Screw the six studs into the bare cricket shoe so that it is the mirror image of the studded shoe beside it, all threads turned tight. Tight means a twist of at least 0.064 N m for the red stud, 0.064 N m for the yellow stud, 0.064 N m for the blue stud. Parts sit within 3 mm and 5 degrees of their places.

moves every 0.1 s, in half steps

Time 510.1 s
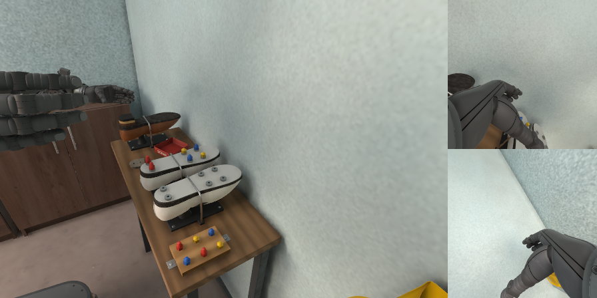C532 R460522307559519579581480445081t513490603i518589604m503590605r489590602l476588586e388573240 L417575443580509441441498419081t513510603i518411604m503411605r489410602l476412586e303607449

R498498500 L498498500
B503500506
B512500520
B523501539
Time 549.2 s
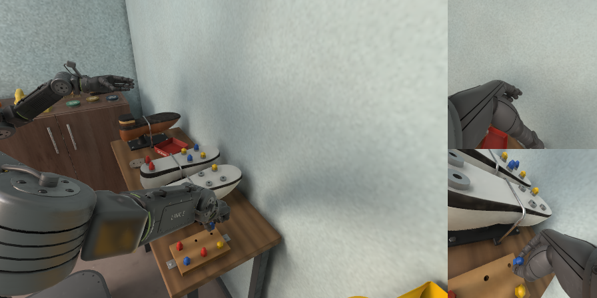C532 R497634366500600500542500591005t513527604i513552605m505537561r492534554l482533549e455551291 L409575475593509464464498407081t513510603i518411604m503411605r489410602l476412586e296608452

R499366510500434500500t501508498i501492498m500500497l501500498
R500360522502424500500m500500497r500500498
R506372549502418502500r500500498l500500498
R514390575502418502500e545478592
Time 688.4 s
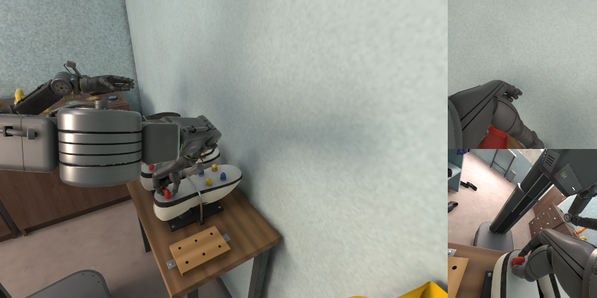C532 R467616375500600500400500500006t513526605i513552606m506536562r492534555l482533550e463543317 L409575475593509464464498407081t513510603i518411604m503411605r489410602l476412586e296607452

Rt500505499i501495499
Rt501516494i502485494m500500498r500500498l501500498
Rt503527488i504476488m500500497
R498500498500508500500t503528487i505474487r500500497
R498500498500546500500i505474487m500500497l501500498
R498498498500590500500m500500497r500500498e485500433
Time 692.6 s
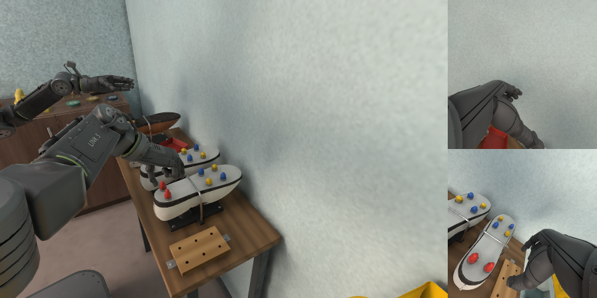C532 R471597367510599506591489541035t512507604i513572605m505536562r492534555l482533550e446547279 L409575475593509464464498407081t513510603i518411604m503411605r489410602l476412586e296608453

R530456442505478486500
R517476467
hold
R500496496500498498500
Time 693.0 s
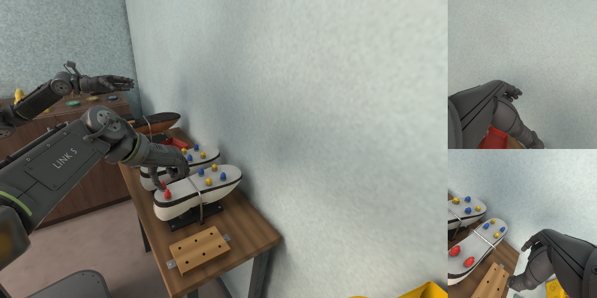C532 R475591360515598509585483549035t512506604i513572605m505536562r492534555l482533550e436549269 L409575475593509464464498407081t513510603i518411604m503411605r489410602l476412586e296608453

hold
hold
R503502516498496502500t500503500i500499500
R509506539498488502500t500508500i500493500
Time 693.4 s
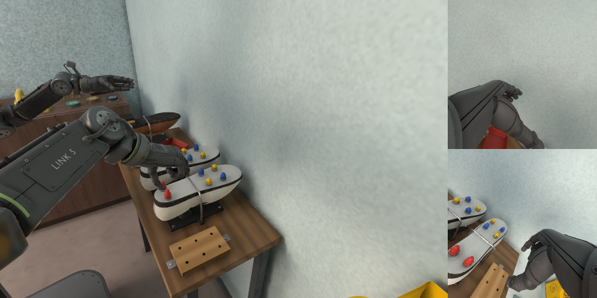C532 R475591360515598509585482550034t512507604i513572605m505536562r492534555l482533550e436549269 L409575475593509464464498407081t513510603i518411604m503411605r489410602l476412586e296608453

R520510574494466506500t500512500i500488500
R526514600491444507500t500508500i500493500
R533516623487424509500t500499500i500499500e579466596
R536518633485414511500t500502500i500497500e584460615
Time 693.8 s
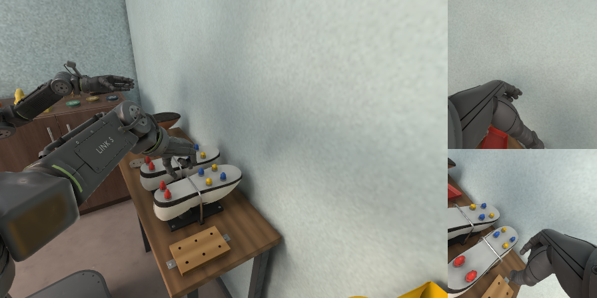C532 R479593371510599507574487566020t513517604i513562605m505536562r492534555l482533550e447546280 L409575475593509464464498407081t513510603i518411604m503411605r489410602l476412586e297608453

R538520637485408511500t501507499i501490498e582458635
R538524635487410509500t501520496i502479495m500500498r500500498l500500498
R531538619492428505500t500502500i499500500m500501500r500500501l500500501
R523554592496450504500m500500501r500500501l500500501
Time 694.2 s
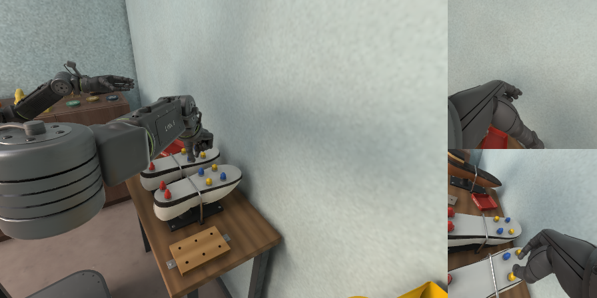C532 R485598395501600500530500595003t513528603i514549603m505536561r492534554l482533549e459541301 L409575476593509464464498407081t513510603i518411604m503411605r489410602l476412586e296608452

R512556557500472502500l500500501
R506548529i500504501
R501530508i500501500
R500516502t500499500
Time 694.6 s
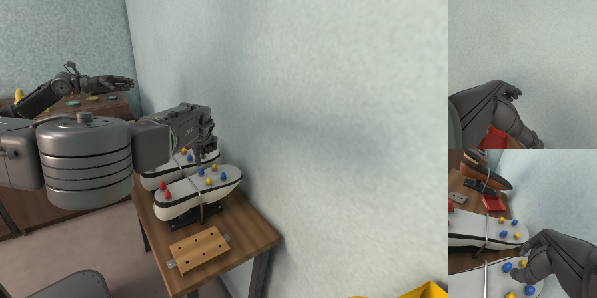C532 R487606402500600500518500598016t513520604i513560605m505536563r492534556l482533550e462544310 L409575475593509464464498407081t513510603i518411604m503411605r489410602l476412586e296608452

hold
R498502500
hold
hold
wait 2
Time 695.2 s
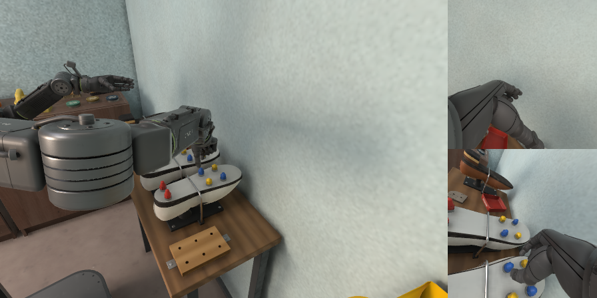C532 R487607402500600500518500598016t512519604i513559605m505536563r492534556l482533550e462545310 L409575475593509464464498407081t513510603i518411604m503411605r489410602l476412586e296608452

hold
R498498498
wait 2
R498512498
R498528498
R498540498
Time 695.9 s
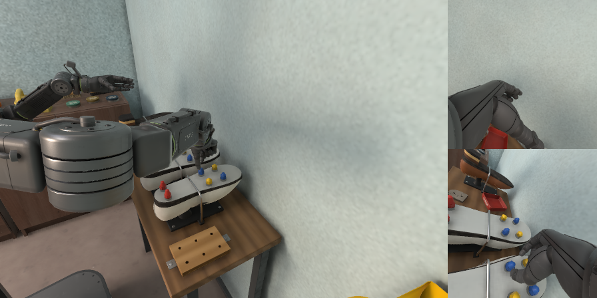C532 R487610402500600500518500598016t512519604i513559605m505536563r492534556l482533550e462545310 L409575475593509464464498407081t513510603i518411604m503411605r489410602l476412586e296608452

R498542498t500502500i500499500
R498536498t500505499i500496499m500500499r500500499
R496526500t500501500i500499500r500499500e503506508
R496516500t500504499i500496499r500500499e502502506
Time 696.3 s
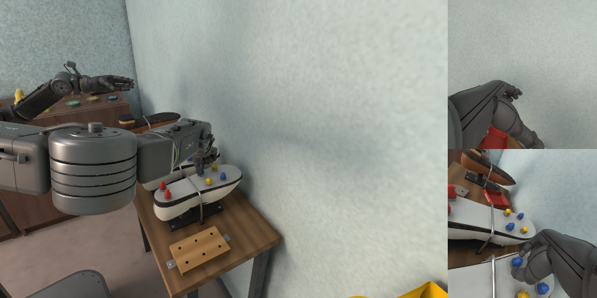C532 R487616402500600500518500598013t513522604i513557605m505536562r492534555l482533550e463548311 L409575475593509464464498407081t513510603i518411604m503411605r489410602l476412586e296608452

Rt500499501i500501501r500500501e502498504
Rt500503500i500497500r500500499
Rt500500501i500500501m500500501r500500501
Rt500504500i500495500
Rt500504500
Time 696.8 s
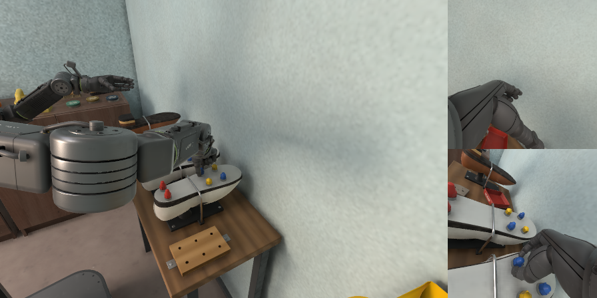C532 R487616402500600500518500598010t513523605i513556606m505536562r492534556l482533550e463548312 L409575475593509464464498407081t513510603i518411604m503411605r489410602l476412586e296607452

Rt500505500i500494500
Rt500504500i500499500
Rt500501500i500498500
Rt501510497i502488496m500500499r500500498l500500499
Rt502521491i504477490m500500497l501500498
R498498498500504500500t503528487i506471485r500500497
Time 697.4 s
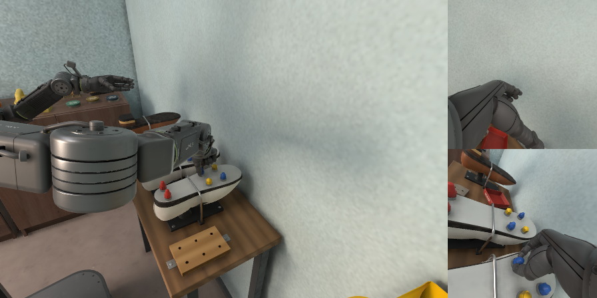C532 R487616402500600500518500598003t513528604i513552606m505536562r492534555l482533549e463548312 L409575476593509464464498407081t513510603i518411604m503411605r489410602l476412586e296607452

R498498498498522500500m500500497l501500498
R498498498498542500500t503527487i504472485m500500497r500500498l501500498
R500498498500558500500r500500498
R500498496500566500500m500500497r500500498l500500498
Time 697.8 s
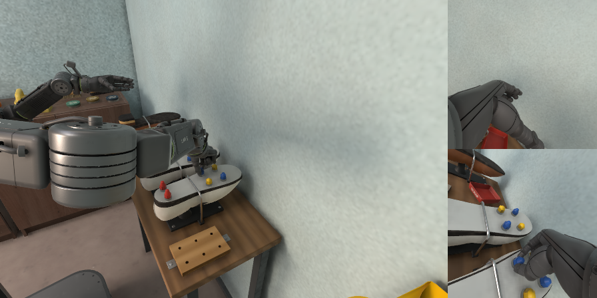C532 R487616402500600499535501594002t511529604i514551605m505536558r492534552l483533547e463546312 L409575476593509464464498407081t513510603i518411604m503411605r489410602l476412586e296607452

R502498496500568498500
R502498496500570498500t507527487i504472486m500500497r500500498l500500498
R504498494502570498500e505508518
R505496492502568498500t511527487m500500498r500500498l500501498
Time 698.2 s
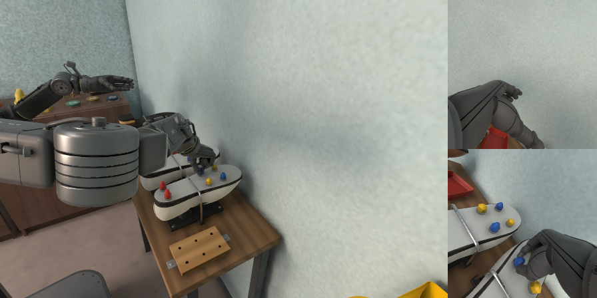C532 R487616402500600500570500571001t506530603i515550605m505536555r492534550l483533545e463547313 L409575476593509464464498407081t513510603i518411604m503411605r489410602l476412586e296607452

R505496492500552498500
R505498490500534500500t511521492i502479491m500501499
R503498490500518500500t505507498i500493498m500501500l500499501
R503498490500512500500t502500500i500501500m500500501r500500501l500499501
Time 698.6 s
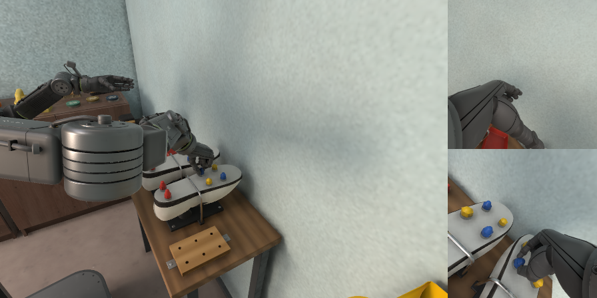C532 R487616403500600501582500557002t504529603i516550605m505537554r492534549l482533544e463548316 L409575476593509464464497407081t513510603i518411604m503411605r489410602l476412586e296607452

R503498490t502499500i500502500
R503498492t502498500i499503500
Rt501498500
Rt502493500i500504499m500500501r500500501l500500501
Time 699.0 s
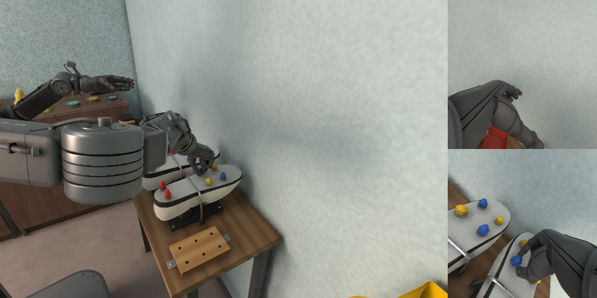C532 R488616401500600500584500555006t506527603i515554606m505537555r492533550l482533545e463548316 L409575475593509464464498407081t513510603i518411604m503411605r489410602l476412586e296607452

Rt504492501i499507500m500500504r500500503
Rt505493501i498507500m500500505l500501503
Rt505496501i498503500m500500505r500500503l500500503
Rm500500504r499501503
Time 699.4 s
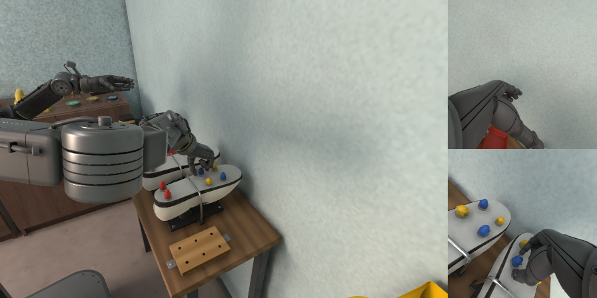C532 R487616402500600500584500555017t511519604i513561605m505536559r492533553l482533547e464548316 L409575476593509464464498407081t513510603i518411604m503411605r489410602l476412586e296607452

R498500500i499499500r500500502
Rl500500501
Rm500500501r500500501l501500501
Rl501500502
hold
Rl500500501
hold
